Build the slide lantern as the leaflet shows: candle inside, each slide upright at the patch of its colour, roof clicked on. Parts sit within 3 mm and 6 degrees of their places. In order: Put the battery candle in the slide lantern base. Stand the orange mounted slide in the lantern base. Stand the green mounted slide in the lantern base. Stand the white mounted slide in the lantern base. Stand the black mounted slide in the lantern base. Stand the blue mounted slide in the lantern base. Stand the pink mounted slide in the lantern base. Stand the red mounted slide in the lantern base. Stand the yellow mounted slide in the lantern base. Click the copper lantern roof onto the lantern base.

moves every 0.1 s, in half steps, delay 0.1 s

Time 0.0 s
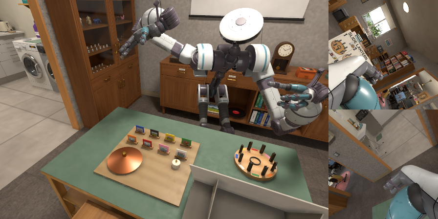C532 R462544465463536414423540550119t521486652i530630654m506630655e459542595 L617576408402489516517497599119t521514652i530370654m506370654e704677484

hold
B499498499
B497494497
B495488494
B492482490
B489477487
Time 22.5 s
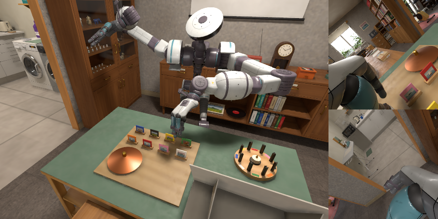C532 R401544519449536422433540563119t521486652i530630654m506630655e420542647 L515630408491594466554533577005t522460653i524424655m509446593e653587460

L384500525513474514500e371514481
L382498523519476507500e361504486
L382502523523476500500e351496494
L381502520524476494500e342490504
L380502522523478492500e339488516
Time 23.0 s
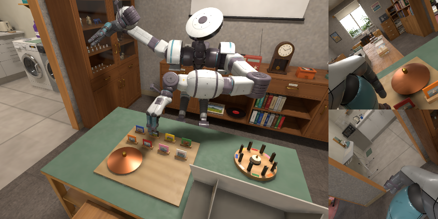C532 R401544519448536422433540563119t521486652i530630654m506630655e420542647 L485630414491597479533523592005t522460653i524424655m509446593e620589456

L389506522519480492500e355490524
L404510520512484495500e375496527
L432518513507488498500e413504523
L463522507
L487518501
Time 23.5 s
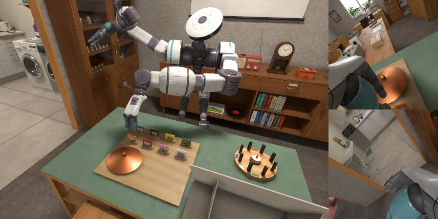C532 R400544519449536422433540563119t521486652i530630654m506630655e420542647 L462633419497600492520508598005t522460653i524424655m509446593e585588461

L498508499
hold
hold
L496516501500498500500
L491532502
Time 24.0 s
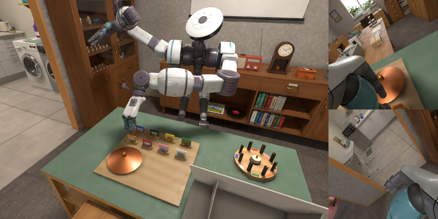C532 R401544519449536422433540563119t521486652i530630654m506630655e420542647 L461635419497600491520509598005t522460653i524424655m509446593e584589462

L493544502
L498542499t499498500i500502500
L500536500t500494500i501505500
L500528500i501505500e502510501
L500514500t500495500i501505500
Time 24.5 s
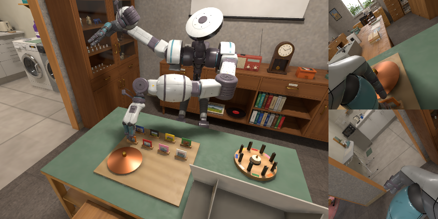C532 R401544519449536422433540563119t521486652i530630654m506630655e420542647 L460645420497600492519509598000t521457653i524427655m509446593e582595462

Lt500495500i501505500
Lt499495500i500505500
Lt500495500i500505500
Lt500498499i500503499m500500499
Lt501494497i501507497m500500497
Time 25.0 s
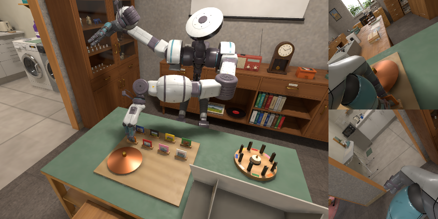C532 R401544519449536422433540563119t521486652i530630654m506630655e420542647 L460646420497600491519509598000t521452654i524431656m509446593e582595462

L500498500t501491496i502510495m500501496
L500484500t501489496i501506497m500500496
L500464500i501505497m500500496
L507440498t501491497i501507497m500500496
L518428494498496501500m500500496e518460494
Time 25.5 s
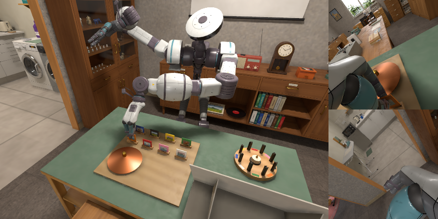C532 R401544519449536422433540563119t521486652i530630654m506630655e420542647 L460641420497600491519509598000t521451652i525432655m509446587e582594462

L547426487493492504500e543460486
L573434480490490508500t501493498m500500496e572468479
L596450472487488511500e599482476
L605468470484486512500m500500496e609494479
L609484471482486512500e610504483
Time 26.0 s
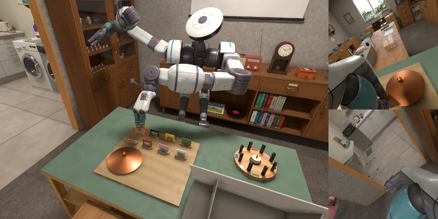C532 R401544519449536422433540562119t521486652i530630654m506630655e420542647 L476625415492598482511519598000t521451652i525432655m509446582e596586459

L609496471482484512500m500499498e606510489
L610502469485484509500e601510493
L610504467488482505500e596508498
L610502467493482502500e586504502
L608500466496482499500e580500504
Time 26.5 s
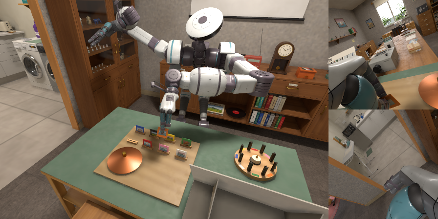C532 R401544519449536422433540562119t521486652i530630654m506630655e420542647 L503623406487594467495532595000t521451652i525432655m509445579e623587456

L606500466499482498500e573498507
L606502466501480496500e566498509
L606500466501480496500e565498511
L606502466501480496500e565498513
L608502466499480496500e569498514
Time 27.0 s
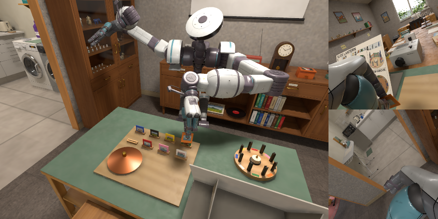C532 R401544519449536422433540562119t521486652i530630654m506630655e420542647 L531623398494593465480533592000t521451652i525432655m509445579e642587458

L606500466499480498500e564498515
L606502466499480498500e564500517
L607498464501480496500e561498520
L607500464503482495500e558496522
L606500466505482495500e555496521
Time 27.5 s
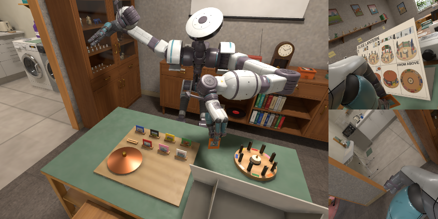C532 R401544519449536422433540562119t521486652i530630654m506630655e420542647 L559623389502593464465534587000t521451652i525432655m509445579e659587462

L607502464510482494500e551492520
L605500461517482492500e541490517
L606498460523484492500e533488515
L605498461525486492500e529490514
L605498461527486493500e526490513
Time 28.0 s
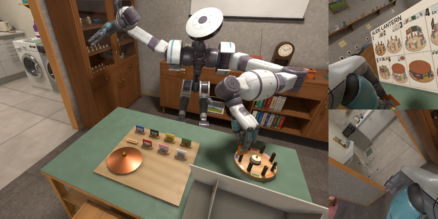C532 R401544519449536422433540563119t521486652i530630654m506630655e420542647 L587624380511597478454525585000t521451652i525432655m509445579e671585467

L605500461524486494500e522486512
L598504464520488495500
L587506469513490497500
L561512479507494498500
L538516487
